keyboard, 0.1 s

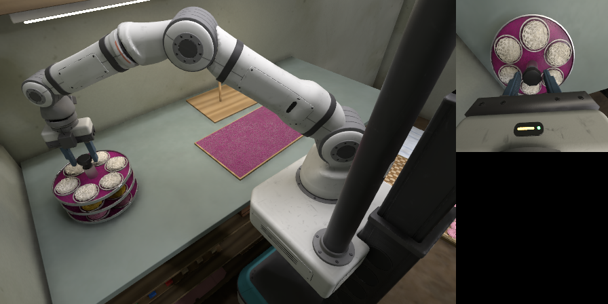R -432 498 542, -1 100 -1, 96 1 28, 47. Base. Camera 1469, -3 67 74, 100 4 0

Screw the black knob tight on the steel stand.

-
